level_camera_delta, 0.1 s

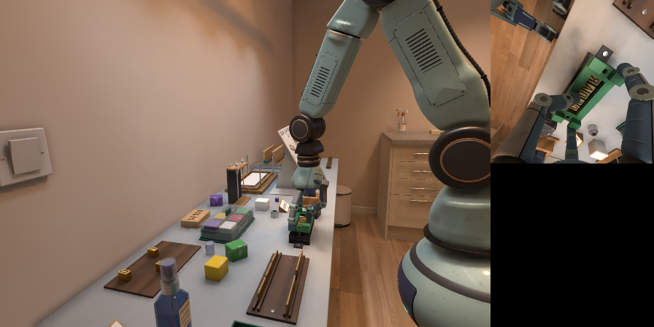R 170 315 736, 3 100 -1, -95 3 32, 96, tips 0 6 138, 70 40 146, -71 39 146. Base. Camera 369, -1 20 98, 100 4 0

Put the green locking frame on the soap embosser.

R501502499500500500485t500500499i478497505m522497505 B500500500
